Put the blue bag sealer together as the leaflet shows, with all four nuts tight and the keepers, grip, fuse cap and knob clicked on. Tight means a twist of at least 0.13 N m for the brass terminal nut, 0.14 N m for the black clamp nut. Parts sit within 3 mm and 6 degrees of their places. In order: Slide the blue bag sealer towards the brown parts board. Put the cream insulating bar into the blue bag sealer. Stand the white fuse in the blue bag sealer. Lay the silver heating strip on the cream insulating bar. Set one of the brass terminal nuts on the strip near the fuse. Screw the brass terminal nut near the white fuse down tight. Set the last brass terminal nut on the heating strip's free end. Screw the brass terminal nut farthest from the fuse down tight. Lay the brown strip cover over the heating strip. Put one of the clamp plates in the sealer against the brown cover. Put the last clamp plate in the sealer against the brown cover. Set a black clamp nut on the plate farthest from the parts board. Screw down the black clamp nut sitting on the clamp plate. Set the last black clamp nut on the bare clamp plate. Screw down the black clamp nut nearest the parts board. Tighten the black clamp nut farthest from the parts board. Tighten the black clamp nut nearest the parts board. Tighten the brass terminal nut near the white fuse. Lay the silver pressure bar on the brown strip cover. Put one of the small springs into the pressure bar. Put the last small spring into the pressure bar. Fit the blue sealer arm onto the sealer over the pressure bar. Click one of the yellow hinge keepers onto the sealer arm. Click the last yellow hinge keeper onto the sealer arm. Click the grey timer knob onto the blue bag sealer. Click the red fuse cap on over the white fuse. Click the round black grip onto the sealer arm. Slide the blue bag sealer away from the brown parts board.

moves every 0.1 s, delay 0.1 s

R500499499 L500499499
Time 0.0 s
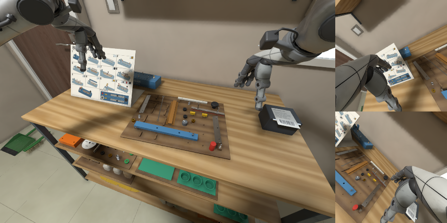C540 R556553337500600500505500600104t509490633i525612635m507613635r489613631e635526289 L430543373500600500495500400104t509510633i525388635m506387635r489387631e365537303

R500497499 L500497499
R500491499e500493501 L500491499e501493502
R500484499e500485501 L500483498e501485501
R500476498e500479501 L500476498e501479502
R500472498e499477501 L500472498e502476503
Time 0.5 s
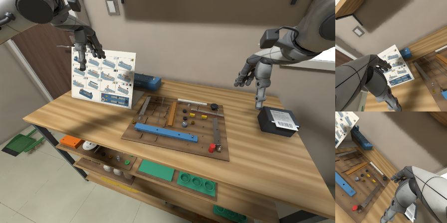C540 R556553337500600500505500600104t509490633i525612635m507613635r489613631e635527289 L430543373500600500495500400104t509510633i525388635m507387635r489387631e365538303

R500473499e499477501 L500473499e502477502
R500478499e499481501 L500478499e502480502
R500481499e500484501 L500481499e501483502
R500483499e500484501 L500482499e501484502
R500482499e500483501 L500481499e501483502
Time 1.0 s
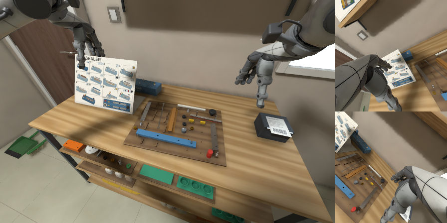C540 R556551337500600500505500600104t509490633i525612635m507613635r489613631e635526289 L430541373500600500495500400104t509510633i525388635m506387635r489387631e366537303

R500482499e500483501 L500481499e501483502
R500481499e500483501 L500481499e501482502
R500482499e500483501 L500482499e501483501
R500485499e501485501 L500486498e500485501
Re501491501 L501493498e499491500
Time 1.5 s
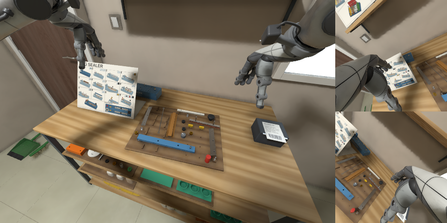C540 R555551337500600500505500600104t509490633i525612635m507613635r489613631e635526289 L430541373500600500495500400104t509510633i525388635m507387635r489387631e366537303

hold
L500500499
hold
hold
L495497492
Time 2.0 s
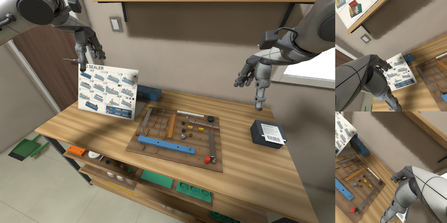C540 R555553337500600500505500600104t509490633i525612635m507613635r489613631e635526289 L430543373500600500495500400104t509510633i525388635m506387635r489387631e365537302

L488497484
L478496473
L471496465
L466495460
R500499498 L464495458
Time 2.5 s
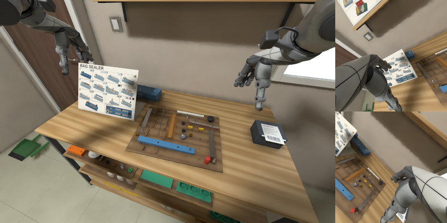C540 R555553337500600500505500600104t509490633i525612635m507613635r489613631e635526289 L418542359500600500495500400104t509510633i525388635m506387635r489387631e355533285

L465495458
L468495461
L476495470
L485496480
L493498490
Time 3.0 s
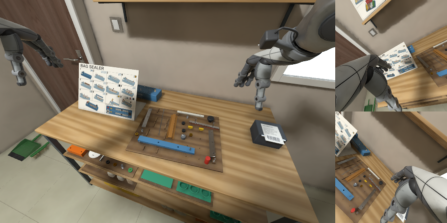C540 R556553337500600500505500600104t509490633i525612635m507613635r489613631e635526289 L404540343500600500495500400104t509510633i525388635m506387635r489387631e350519251

hold
hold
hold
hold
hold
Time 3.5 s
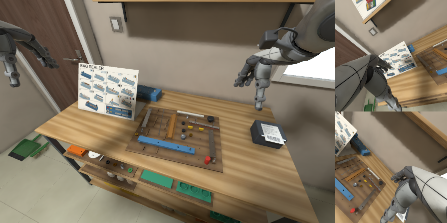C540 R556553337500600500505500600104t509490633i525612635m507613635r489613631e635526289 L404540342500600500495500400104t509510633i525388635m506387635r489387631e351517249

R501498498 L500498498
R502498497 L500498497
hold
hold
hold
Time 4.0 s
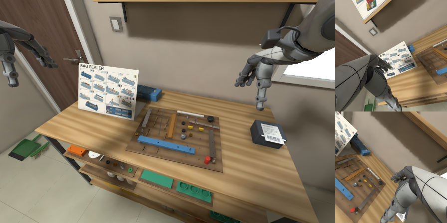C540 R556553337500600500505500600104t509490633i525612635m507613635r489613631e635526288 L403540342500600500495500400104t509510633i525388635m506387635r489387631e351517248

hold
B501502501
B506509509
B515521520
B523534532
B529543540
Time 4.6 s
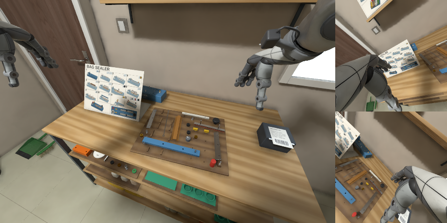C540 R555553337499600500505500600104t509490633i525612635m507613635r489613631e636526287 L403539342499600500495500400104t509510633i525388635m506387635r489387631e351517250

B531547544
B530545542
B525539536
B518528526
B509514513
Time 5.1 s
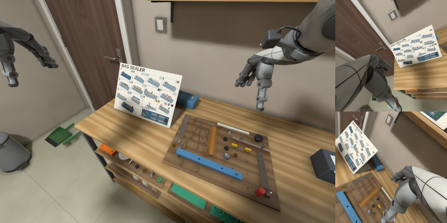C541 R556552336501600500505500600104t509490633i525612635m507613635r489613631e637525287 L404540341501600500495500400104t509510633i525388635m506387635r489387631e353516247

hold
hold
hold
hold
hold
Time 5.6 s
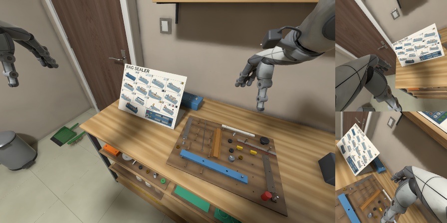C540 R556553337500600500505500600104t509490633i525612635m507613635r489613631e635526289 L403539342500600500495500400104t509510633i525388635m506387635r489387631e350517249

hold
hold
hold
hold
R498501499499500502500
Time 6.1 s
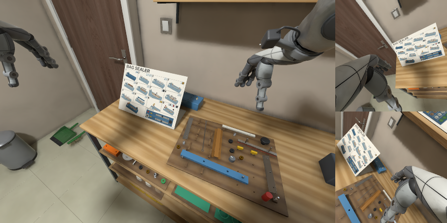C540 R556553337500600500505500600104t509490633i525612635m507613635r489613631e635526289 L403540342500600500495500400104t509510633i525388635m506387635r489387631e351517248

R493503499498501505500
R489504499496503509500
R484506498494505513500e499506505
R479507498492506518500e499509505
R473507498490508522500e499511506
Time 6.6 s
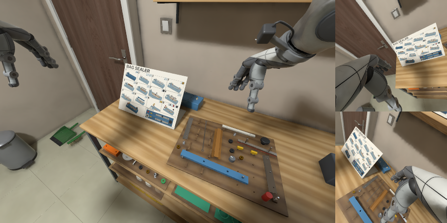C540 R550555336485599493509508599104t509490633i525612635m507613635r489613631e635528290 L403540342500600500495500400104t509510633i525388635m506387635r489387631e351517248

R469507498487511526500e499514507
R466505498483514529500e499516508
R464501499479517533500e499519508
R463498501475520535500e500523508
R464494505470524537500e499525508
